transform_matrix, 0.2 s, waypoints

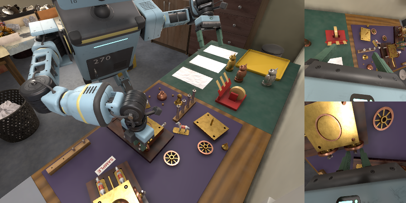R 616 -100 854, 1 -1 -100, 95 31 0, 28. L 440 390 1047, 64 -17 -75, -6 -98 18, 110. Base. Camera 929 -213 1399, -62 35 -70, 52 86 -3
right matrix: -0.310 0.951 0.006 0.616 0.951 0.310 -0.010 -0.100 -0.011 0.003 -1.000 0.854; gripper: 0.028
left matrix: 0.766 -0.057 0.640 0.440 0.071 -0.982 -0.173 0.390 0.638 0.178 -0.749 1.047; gripper: 0.110
base: 0.000 0.000 0.000

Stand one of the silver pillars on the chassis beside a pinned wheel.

right matrix: -0.310 0.951 0.007 0.614 0.951 0.310 -0.009 -0.090 -0.010 0.004 -1.000 0.879
left matrix: 0.766 -0.057 0.640 0.440 0.072 -0.982 -0.173 0.390 0.639 0.178 -0.749 1.047
